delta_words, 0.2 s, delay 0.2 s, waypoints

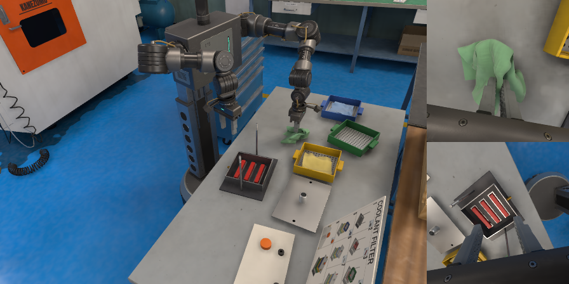R -7 749 976, 0 100 0, -68 0 73, 50. L 336 976 1224, -1 100 0, -50 0 -87, 9. Base. Camera 1041, -6 64 77, 100 9 0

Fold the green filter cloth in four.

R right 0 tipaway 0 L right 5 down 15 near 3 close 1 B500500500
